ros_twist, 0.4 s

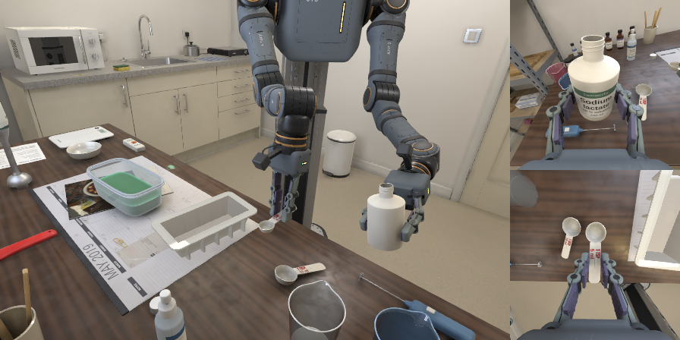R 609 -159 124, 11 -8 -99, -72 -69 -3, 20. L 711 21 158, 73 -63 -27, -68 -71 -20, 62. Camera 1157 -243 501, -89 4 -45, 3 100 2

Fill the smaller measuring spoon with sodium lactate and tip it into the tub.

right_twist: {linear: {x: 0.008, y: 0.022, z: 0.039}, angular: {x: 0.10, y: -0.08, z: 0.72}}
right_gripper: {position: 0.012}
left_twist: {linear: {x: 0.050, y: 0.007, z: 0.040}, angular: {x: 0.44, y: -0.48, z: -0.12}}
left_gripper: {position: 0.056}
